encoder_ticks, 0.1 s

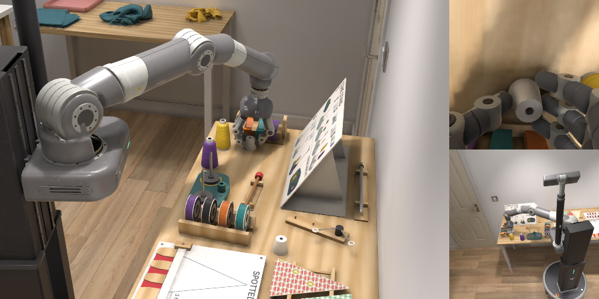R joints -47 80 12 41 -29 75 -142, 503 584 35, -10 1 -99, -99 10 10, 30, tips 0 -25 175, 30 21 176, 0 29 178, -30 21 176. Torso joints 901. Base. Camera 416 -1146 1010, 0 86 -51, 100 1 1
1517,2953,2187,2511,1716,2903,433,30,0,-25,175,30,21,176,0,29,178,-30,21,176,901,0,0,2048

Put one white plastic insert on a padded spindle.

1519,2930,2188,2532,1715,2905,434,15,0,-19,173,30,21,176,0,18,176,-30,21,176,901,0,0,2048
